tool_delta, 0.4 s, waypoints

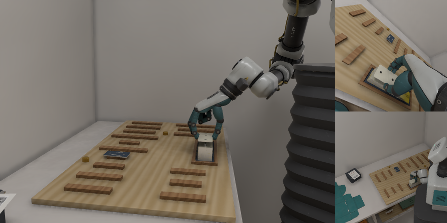R 121 252 907, -2 100 0, -99 -2 14, 36, tips 15 21 124, 23 72 126, 6 72 125, -10 43 56, -22 42 51. Base. Camera 341, 0 20 98, 100 -2 0

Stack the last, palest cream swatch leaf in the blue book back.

R500499504500500500485t502522494i499489497m500488496r500500500l500500500 B500500500
